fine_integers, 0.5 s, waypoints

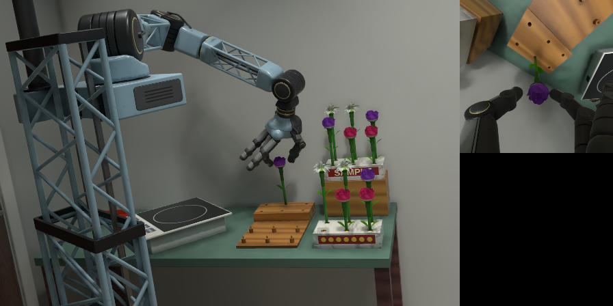R 656 56 201, 13 38 -91, -92 39 3, 53, tips 0 -39 176, 30 123 158, 0 37 179, -30 124 158. Camera -715 -1321 666, 63 75 -21, 74 -66 -13
65642,5642,20122,-15337,23319,3641,5254,0,-3897,17594,3034,12317,15844,0,3688,17855,-3034,12396,15770

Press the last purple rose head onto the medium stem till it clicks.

65672,5659,22746,-15337,23319,3640,3413,0,-2868,17595,3034,12468,15698,0,2552,17855,-3034,12430,15699
